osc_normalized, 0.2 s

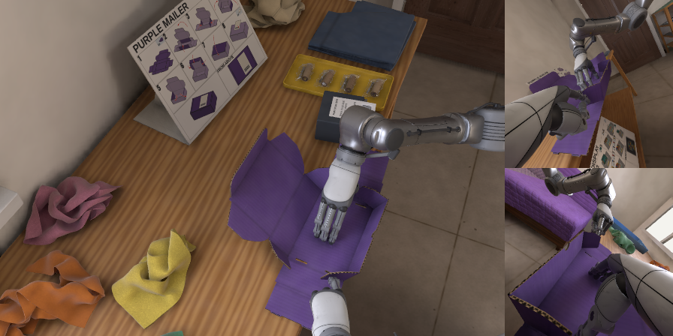R 683 -35 796, 1 4 -100, 2 100 4, 104, tips 9 -12 132, 25 113 135, 6 113 135, -11 113 132. L 623 199 797, 16 -30 -94, -45 83 -34, 0, tips 27 -85 102, 31 -118 131, 5 -43 71, -11 -41 63. Base. Camera 558 685 1832, 28 -58 -77, -90 -43 -1

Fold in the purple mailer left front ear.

[0.000, 0.000, 0.000, 0.000, 0.000, 0.000, -0.79, 0.000, 0.000, 0.000, 0.000, 0.000, 0.000, 0.000, 0.000, 0.000, 0.000, 0.000, 0.000, 0.035, -0.088, 0.015, 0.000, 0.000, 0.000, 1.00, 0.000, 0.000, 0.000, 0.000, 0.000, 0.000, 0.000, 0.000, 0.000, 0.000, 0.000, 0.000, 0.000, 0.000, 0.000]
